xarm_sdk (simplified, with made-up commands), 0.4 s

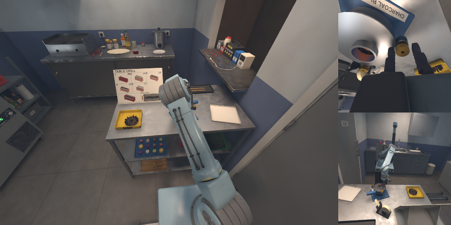R 659 35 984, 1 0 -100, -81 58 0, 34. Base. Head -6 44. Camera 22 177 1582, 71 -7 -70, -10 -100 0
arm.set_servo_cartesian([658.8, 35.1, 983.8, -179.8, 0.2, -125.7])
arm.set_gripper_position(404)
base.move(0.0, 0.0, 0.0)
head.move(-5.6, 44.2)

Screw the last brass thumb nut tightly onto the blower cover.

arm.set_servo_cartesian([660.9, 48.5, 983.7, -179.5, -0.1, -74.4])
